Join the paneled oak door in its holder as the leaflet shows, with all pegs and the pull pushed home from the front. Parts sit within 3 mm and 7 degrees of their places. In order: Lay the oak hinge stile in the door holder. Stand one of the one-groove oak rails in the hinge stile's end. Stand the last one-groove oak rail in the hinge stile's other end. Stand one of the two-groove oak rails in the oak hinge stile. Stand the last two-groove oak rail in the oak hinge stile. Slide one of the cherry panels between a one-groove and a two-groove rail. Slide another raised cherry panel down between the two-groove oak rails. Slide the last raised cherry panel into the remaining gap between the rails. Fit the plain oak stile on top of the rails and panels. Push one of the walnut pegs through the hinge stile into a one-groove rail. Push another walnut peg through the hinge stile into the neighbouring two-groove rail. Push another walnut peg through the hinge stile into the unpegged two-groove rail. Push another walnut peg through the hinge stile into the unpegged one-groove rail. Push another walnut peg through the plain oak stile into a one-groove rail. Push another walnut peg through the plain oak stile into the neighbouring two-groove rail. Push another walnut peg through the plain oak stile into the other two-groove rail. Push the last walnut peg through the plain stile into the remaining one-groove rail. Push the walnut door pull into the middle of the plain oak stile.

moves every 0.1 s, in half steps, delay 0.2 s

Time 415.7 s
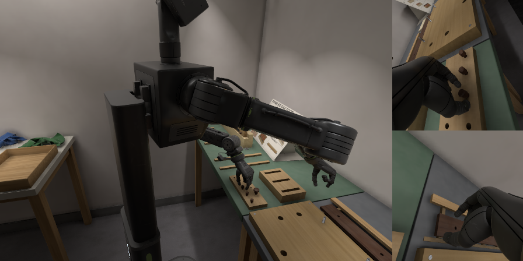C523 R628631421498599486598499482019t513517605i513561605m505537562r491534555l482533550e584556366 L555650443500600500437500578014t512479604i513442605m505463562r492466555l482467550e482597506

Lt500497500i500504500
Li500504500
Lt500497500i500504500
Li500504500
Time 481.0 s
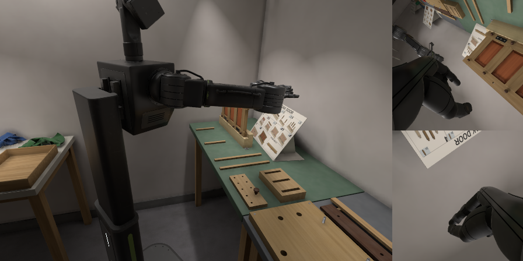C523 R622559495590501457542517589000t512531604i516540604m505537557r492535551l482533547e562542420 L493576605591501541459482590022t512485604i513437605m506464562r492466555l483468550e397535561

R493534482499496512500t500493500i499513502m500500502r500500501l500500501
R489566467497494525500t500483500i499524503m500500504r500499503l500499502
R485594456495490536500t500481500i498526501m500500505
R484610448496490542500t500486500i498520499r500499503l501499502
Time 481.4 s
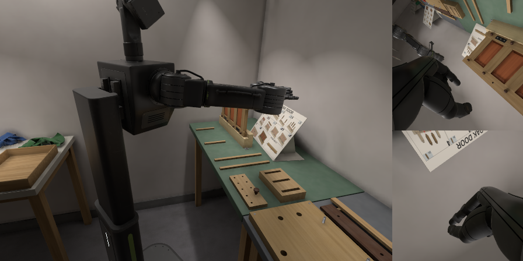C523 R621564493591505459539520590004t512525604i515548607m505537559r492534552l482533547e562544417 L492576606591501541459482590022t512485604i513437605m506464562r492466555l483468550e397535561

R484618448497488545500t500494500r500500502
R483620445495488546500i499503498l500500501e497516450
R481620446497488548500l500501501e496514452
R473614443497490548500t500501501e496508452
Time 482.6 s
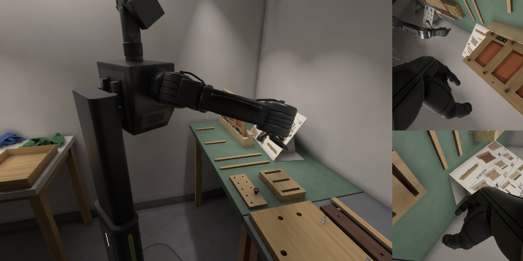C523 R603618466566570474502534594025t513513605i513565605m505537562r492534556l482533550e559551389 L493576605591501541459482590022t512485604i513437605m506464562r492466555l483468550e397535561

R430552433517508545500
R427544434519510544500
R426542432521512546500
R427536434521514543500
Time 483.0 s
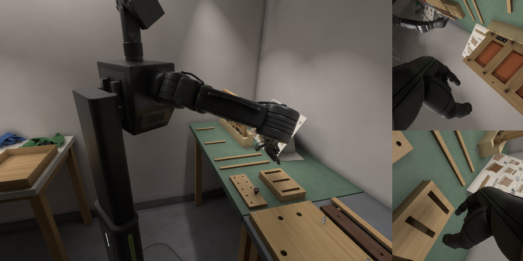C523 R591628455546586479497525597024t513514605i513565605m505537562r492534556l482533550e555550379 L493576605591501541459482590022t512485604i513437605m506464562r492466555l483468550e397535561

R433526435520518540500
R438514439523522537500
R443506440524526535500
R444502441523528532500
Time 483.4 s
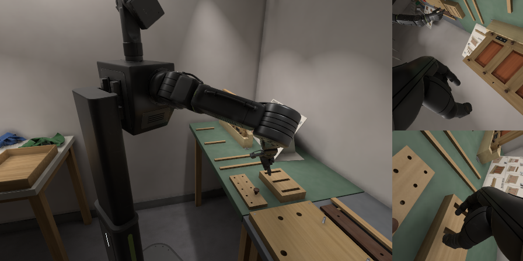C523 R580633445523596487501513599024t513514605i513565605m505537562r492534556l482533550e551547369 L493576605591501541459482590022t512485604i513437605m506464562r492466555l483468550e397535561

R449502445520528530500
R460512453518524523500
R469526465514518518500
R481532478
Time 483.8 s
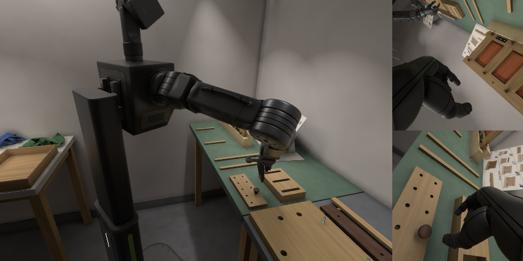C523 R571634436505600497515503599024t513514605i513565605m505537562r492534556l482533550e546542362 L493576605591501541459482590022t512485604i513437605m506464562r492466555l483468550e397535561

R490532490
R495520496
hold
hold
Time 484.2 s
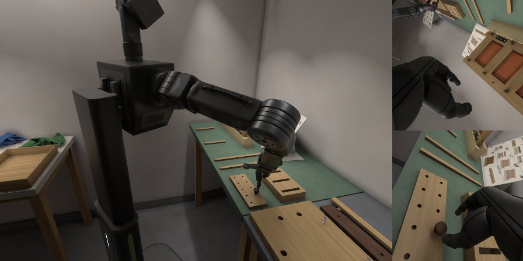C523 R569639434500600500520500598024t513514605i513565605m505537562r492534556l482533550e546544362 L493576605591501541459482590022t512485604i513437605m506464562r492466555l483468550e397535561

hold
hold
hold
R499500502
hold
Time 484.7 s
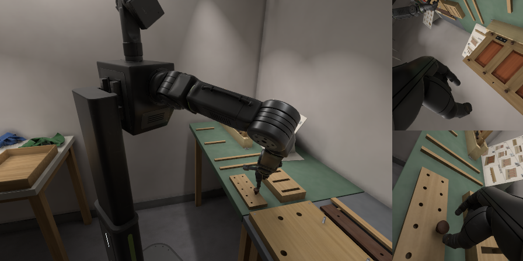C523 R568640434500600500520500598024t513514605i513565605m505537562r492534556l482533550e546544362 L493576605591501541459482590022t512485604i513437605m506464562r492466555l483468550e397535561

R497498500
R497498500
hold
hold
hold
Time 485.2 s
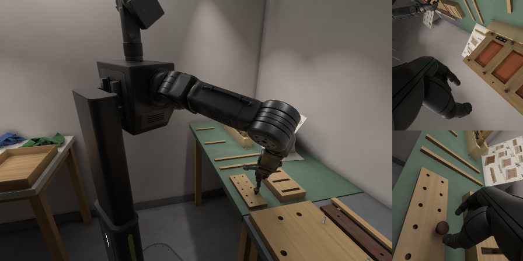C523 R568640434500600500520500598024t513514605i513565605m505537562r492534556l482533550e546544362 L493576605591501541459482590022t512485604i513437605m506464562r492466555l483468550e397535561

R498504499
R498510499
R497518500
R497526500
R498530499
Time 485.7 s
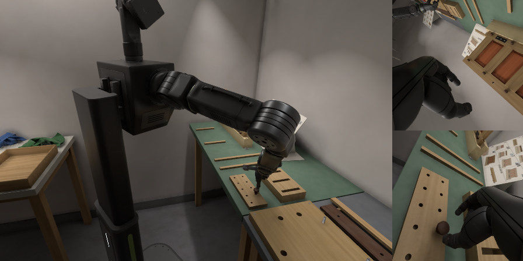C523 R568641434500600500520500598024t513514605i513565605m505537562r492534556l482533550e546545362 L493576605591501541459482590022t512485604i513437605m506464562r492466555l483468550e397535561

R498532499
R498528499
R500522497500500500500
hold
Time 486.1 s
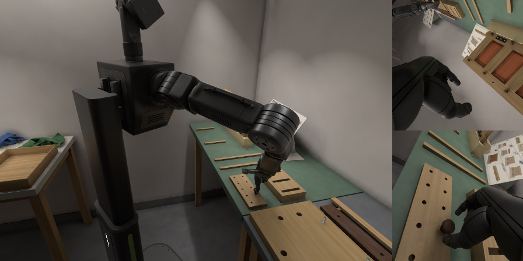C523 R568646435500600500520500598024t513514605i513565605m505537562r492534556l482533550e547548365 L493576605591501541459482590022t512485604i513437605m506464562r492466555l483468550e397535561

hold
R498500499
Rt500503500i500498500
Rt500505500i500495500
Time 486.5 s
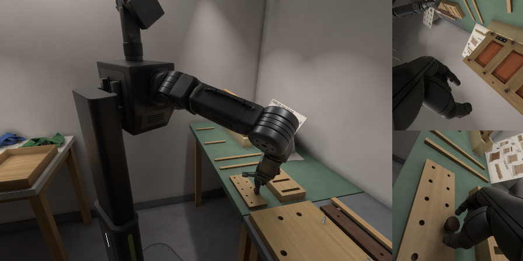C523 R568648434500600500520500598024t513514605i513565605m505537562r492534556l482533550e548549365 L493576605591501541459482590022t512485604i513437605m506464562r492466555l483468550e397535561

Rt500505500
Rt500505500i500495500
Rt500505500i500496500
Rt500505500i500496500
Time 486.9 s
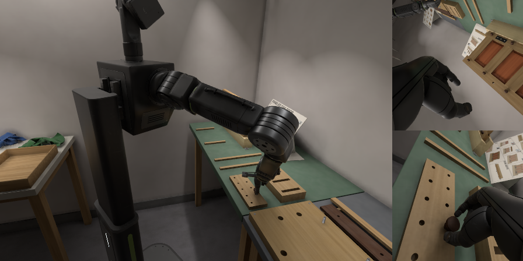C523 R568648435500600500520500598016t513520605i513560605m505537562r492534556l482533550e548549365 L493576605591501541459482590022t512485604i513437605m506464562r492466555l483468550e397535561

Rt500505500i500495500
Rt500505500
Rt500503499i500497499
Rt500508498i500493498m500500498r500500498l500500498
Rt501512496i501488496m500500497
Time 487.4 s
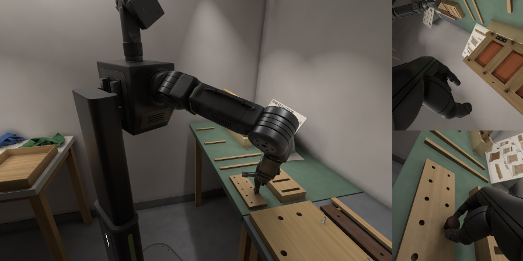C523 R568648435500600500520500598011t513523605i513557606m505537562r492534556l482533550e548549365 L493576605591501541459482590022t512485604i513437605m506464562r492466555l483468550e397535561

Rr500500497l501500498
Rt501513496i502488497m500500497l501500498
Rm500500497r500500498
Rr500500498l500500498
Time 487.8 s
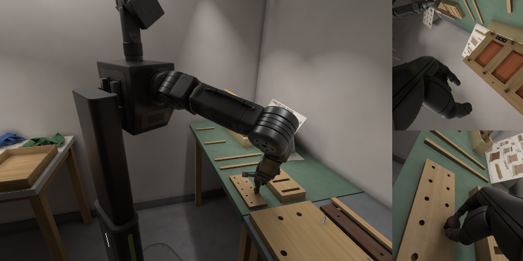C523 R568648435500600500520500598010t513524604i513556605m505537559r492534553l482533548e548549365 L493576605591501541459482590022t512485604i513437605m506464562r492466555l483468550e397535561

Rt501512497m500500497r500500498l500500498
hold
Rm500500498r500500498l500501498
Rm500500498r500500498
R498496499
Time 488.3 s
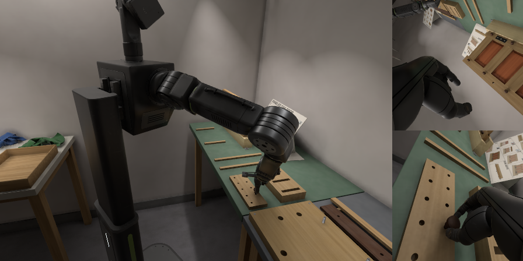C523 R568648435500600500520500598010t513524604i513557605m505537555r492534549l482534545e548549365 L493576605591501541459482590022t512485604i513437605m506464562r492466555l483468550e397535561

R498492499
R498486499m500501498r500501499l500501499
R498478499
R498472499
R497470500
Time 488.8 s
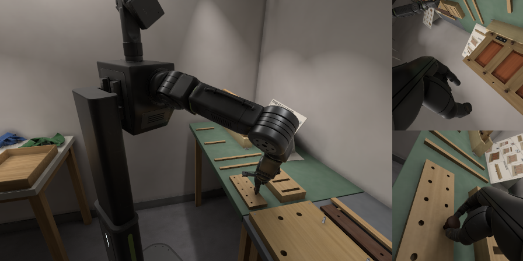C523 R568647434500600500520500598010t513524604i513557605m505537553r492534548l482535544e547548365 L493576605591501541459482590022t512485604i513437605m506464562r492466555l483468550e397535561

R497466500r500501499l500500499
R497460500
R497444500
R498422499
